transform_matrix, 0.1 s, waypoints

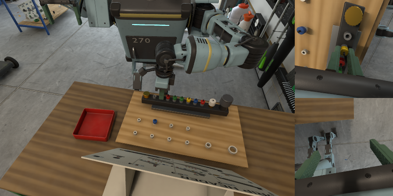R 253 -350 324, 0 0 -100, 0 -100 0, 110. L 423 66 82, 0 0 -100, -99 14 0, 17. Base. Camera 942 42 629, -67 -5 -74, -7 100 -1
right matrix: 1.000 -0.001 0.000 0.253 -0.001 -1.000 0.000 -0.350 0.000 0.000 -1.000 0.324; gripper: 0.110
left matrix: -0.139 -0.990 0.003 0.423 -0.990 0.139 -0.001 0.066 0.001 -0.003 -1.000 0.082; gripper: 0.017
base: 0.000 0.000 0.000

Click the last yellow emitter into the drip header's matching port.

right matrix: 1.000 -0.001 0.000 0.253 -0.001 -1.000 0.001 -0.350 0.000 -0.001 -1.000 0.324
left matrix: -0.142 -0.990 0.004 0.423 -0.990 0.142 0.002 0.066 -0.003 -0.004 -1.000 0.084; gripper: 0.038
